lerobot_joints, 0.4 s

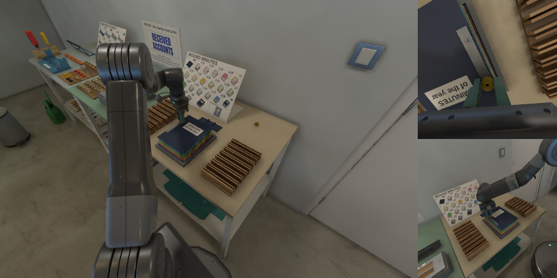R joints 40 55 57 0 68 63, 509 -464 877, 0 0 -100, 98 -22 0, 22. Torso joints 419. Base. Head -44 45. Camera -110 -59 1462, 50 -49 -71, -70 -72 0
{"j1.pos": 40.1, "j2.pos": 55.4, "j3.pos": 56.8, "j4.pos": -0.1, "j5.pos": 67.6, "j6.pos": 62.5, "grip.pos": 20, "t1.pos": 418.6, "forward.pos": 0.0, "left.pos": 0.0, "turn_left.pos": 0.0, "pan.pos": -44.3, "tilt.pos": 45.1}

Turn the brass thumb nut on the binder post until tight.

{"j1.pos": 40.0, "j2.pos": 55.3, "j3.pos": 57.1, "j4.pos": -0.1, "j5.pos": 67.4, "j6.pos": 117.6, "grip.pos": 0, "t1.pos": 418.6, "forward.pos": 0.0, "left.pos": 0.0, "turn_left.pos": 0.0, "pan.pos": -44.2, "tilt.pos": 45.1}
